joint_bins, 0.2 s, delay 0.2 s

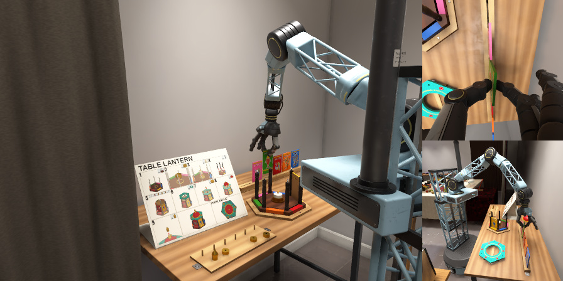R joints -19 55 -33 83 39 49 -47, 860 -6 970, 8 3 -100, 93 35 8, 0, tips 0 -12 175, 30 98 175, 0 11 178, -30 99 175. Torso joints 601. Base. Camera -551 699 1377, 94 -26 -21, -27 -96 -2

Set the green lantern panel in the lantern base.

118 120 114 129 127 141 171 0 128 128 128 128 128 128 128 128 128 128 128 128 128 128 128 128
